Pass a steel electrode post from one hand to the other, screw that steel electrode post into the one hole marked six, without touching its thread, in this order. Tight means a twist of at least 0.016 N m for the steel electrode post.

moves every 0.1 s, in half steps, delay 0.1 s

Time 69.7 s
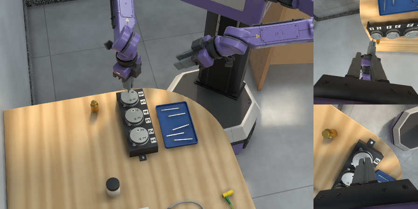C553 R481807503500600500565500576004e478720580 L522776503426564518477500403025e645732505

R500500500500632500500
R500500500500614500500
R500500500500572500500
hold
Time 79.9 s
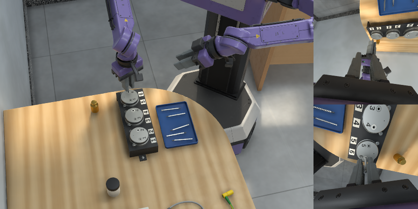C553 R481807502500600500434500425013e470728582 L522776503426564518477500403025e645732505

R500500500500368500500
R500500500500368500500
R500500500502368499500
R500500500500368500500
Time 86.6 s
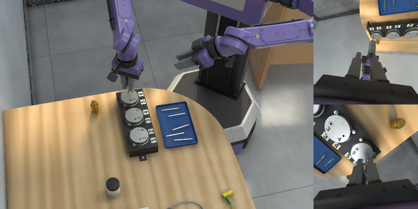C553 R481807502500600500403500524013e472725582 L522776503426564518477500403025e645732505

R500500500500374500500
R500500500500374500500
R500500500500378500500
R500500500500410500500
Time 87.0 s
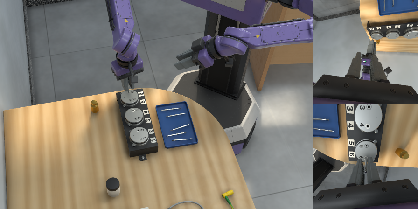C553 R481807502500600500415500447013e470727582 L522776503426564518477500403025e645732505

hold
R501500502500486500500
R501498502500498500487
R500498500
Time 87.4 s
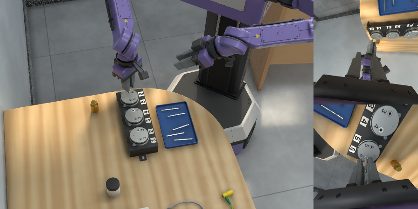C553 R481807503500600500435500424013e470728582 L522776503426564518477500403025e645732505

hold
hold
R500500500500504500500e505494497
R500500500500536500500
R500500500500578500500
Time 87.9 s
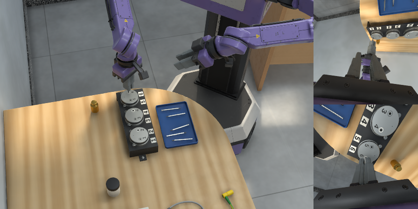C553 R481807503500600500435500424004e470728582 L522776503426564518477500403025e645732505

R500500500500610500500
R500500500500620500500
R500500500500622500500
R500500500500622500500
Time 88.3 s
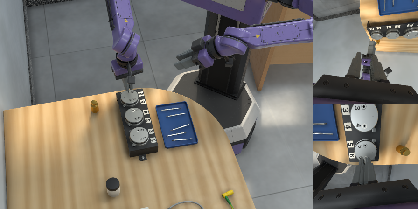C553 R481807502500600500404500473004e471727582 L522776503426564518477500403025e645732505

R500500500500622500500e511488499
R500500500500622500500
R502500499500622500500
R502500499500622500500
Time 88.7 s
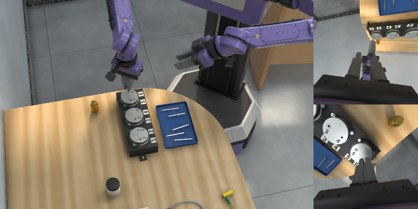C553 R481807502500600500412500548004e472725582 L522776503426564518477500403025e645732505

R502500499500622500500
R502500499500622500500
R502500499500624500500e513486496
R502500499500622500500
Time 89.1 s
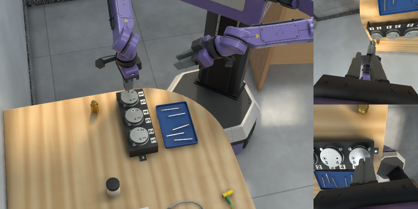C553 R481807503500600500480500598004e474723581 L522776503426564518477500403025e645732505

R502500499500622500500
R502500499500622500500
R502500499500624500500
R502500499500622500500
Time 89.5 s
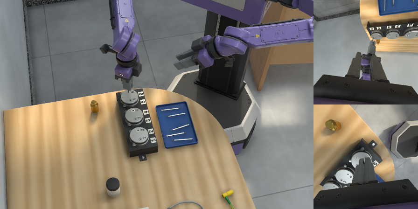C553 R481807503500600500546500589004e476721581 L522776503426564518477500403025e645732505

R502500499500622500500e522486494
R502500499500620500500
R502500499500588500500
R502500499500546500500
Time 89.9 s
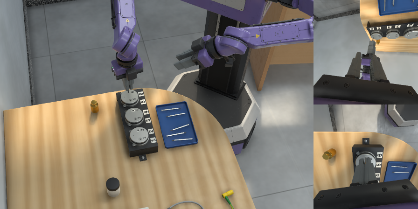C553 R481807503500600500595500531004e479719580 L522776503426564518477500403025e645732505

hold
hold
hold
R502500499500498500510
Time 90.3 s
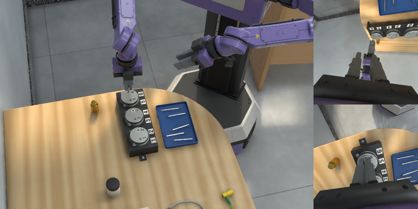C553 R481807503500600500599500511004e480718580 L522776503426564518477500403025e645732505

R502500499500498500509
hold
hold
R498500501500484500500
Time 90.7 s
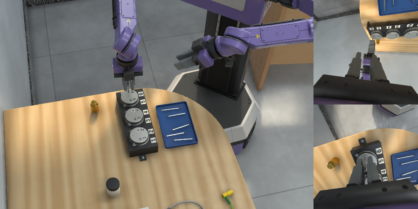C553 R481807502500600500599500511013e480719579 L522776503426564518477500403025e645732505

R498498501500446500500
R498498501500410500500
R500500500500388500500
R500500500500384500500
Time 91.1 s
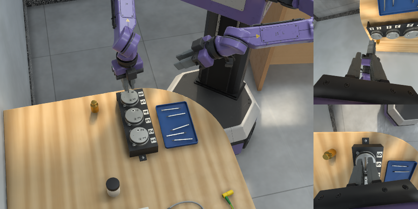C553 R481807502500600500588500547013e479719580 L522776503426564518477500403025e645732505

R500500500500382500500
R500500500500382500500e490508503
R500500500500382500500
R502500499500382500500
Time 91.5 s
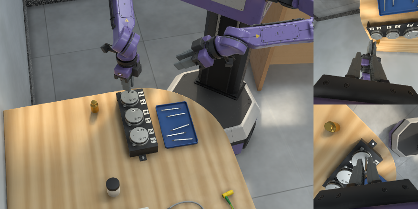C553 R481807502500600500533500594013e476722581 L522776503426564518477500403025e645732505

R500500500500382500500
R498500501500384500500
R498500501500384500500
R501500502500382500500
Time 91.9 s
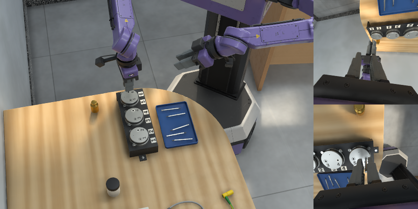C553 R481807502500600500461500592013e474724581 L522776503426564518477500403025e645732505

R500500500500382500500
R500500500498382501500e495504503
R500500500500382500500
R501500502500398500500
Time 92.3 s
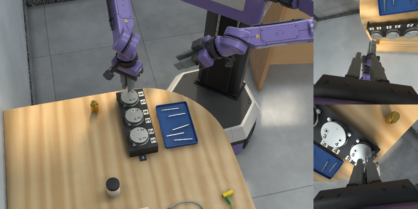C553 R481807503500600500405500532013e472726582 L522776503426564518477500403025e645732505

R500498500500436500500
R500500500
hold
R500500500500500500487
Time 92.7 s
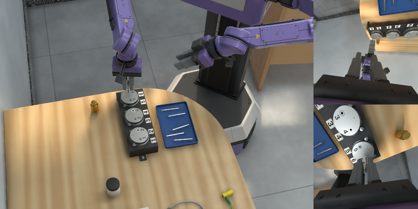C553 R481807503500600500400500504013e471726582 L522776503426564518477500403025e645732505

hold
hold
hold
R500500500500518500500
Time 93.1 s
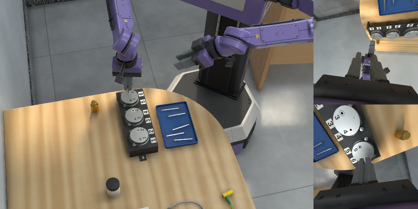C553 R481807503500600500400500504004e471726582 L522776503426564518477500403025e645732505

R500500500500560500500
R500500500500602500500
R500500500500626500500
R500500500500632500500e512488497
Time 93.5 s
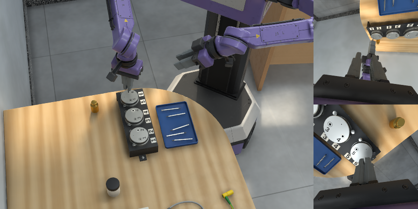C553 R481807503500600500410500544004e472726582 L522776503426564518477500403025e645732505

R500500500500632500500
R500500500500632500500
R500500500500632500500
R502500499500632500500
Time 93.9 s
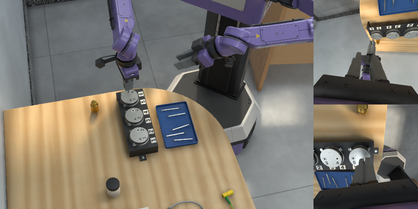C553 R481807503500600500473500596004e473724581 L522776503426564518477500403025e645732505

R502500499500632500500e517486494
R500500500500632500500
R500500500500632500500
R500500500500626500500
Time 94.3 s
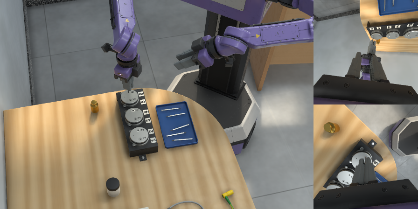C553 R481807502500600500553500585004e476722581 L522776503426564518477500403025e645732505

R500500500500612500500
R500500500500594500500e518488496
R500500500500576500500
R501500502500556500510
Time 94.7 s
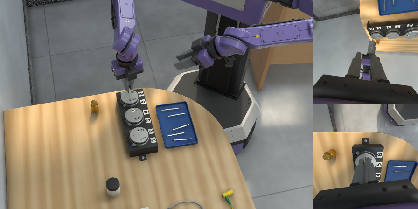C553 R481807502500600500595500532004e479720580 L522776503426564518477500403025e645732505

R501500502500532500509
hold
hold
hold
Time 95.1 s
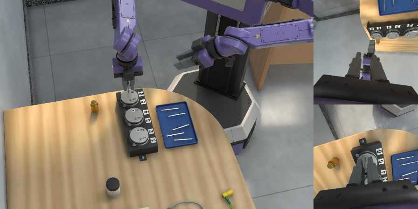C553 R481808503500600500599500513013e480719580 L522776503426564518477500403025e645732505

hold
R500486500500500500533
R500466500500500500540
R500432500500500500540
R500408500500500500536
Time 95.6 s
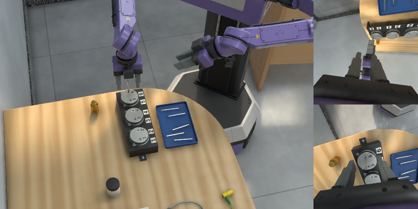C553 R481804503500600500599500513064e480718580 L522776503426564518477500403025e645732505

R500398500
R500408500500500500504
R500432500
R500456500
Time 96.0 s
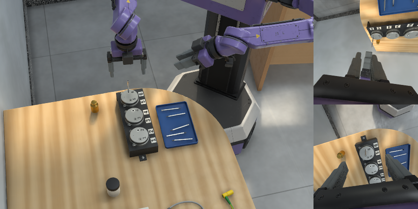C553 R481787503500600499599500513094e482712584 L522776503426564518477500403025e645732505

R500478500
hold
hold
hold
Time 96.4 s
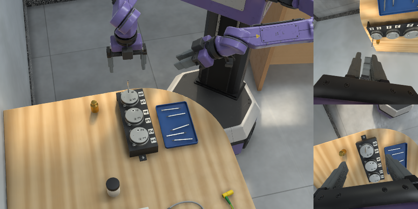C553 R481782502500600500599500513094e483710585 L522776503426564518477500403025e645732505

hold
hold
hold
hold
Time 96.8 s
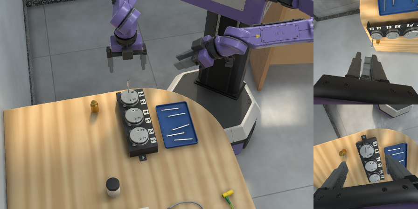C553 R481782502500600500599500513094e483710585 L522776503426564518477500403025e645732505

hold
hold
hold
hold
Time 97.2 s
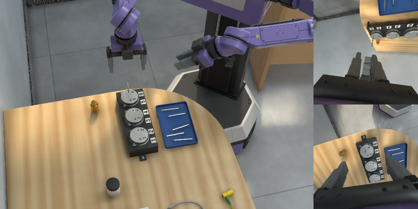C553 R481782503500600500599500513094e483710585 L522776503426564518477500403025e645732505

done
